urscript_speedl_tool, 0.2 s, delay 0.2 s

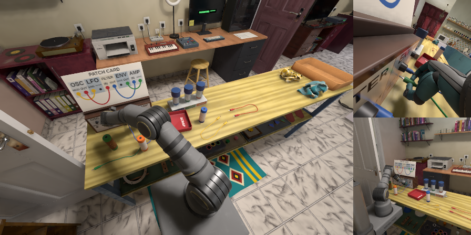R -224 623 498, -1 92 38, 93 -13 34, 2, tips 15 28 90, 15 47 92, 6 38 53. Base. Camera 668, 0 77 64, 100 0 0

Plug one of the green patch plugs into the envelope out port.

speedl(in_tool([0.004, -0.001, 0.000, 0.00, 0.00, 0.00]), a=5)
rq_move(255)
set_thumb([0.000, 0.000, 0.000])
set_index([0.000, 0.000, 0.000])
set_middle([0.000, 0.000, 0.000])
set_base([0.000, 0.000, 0.00])
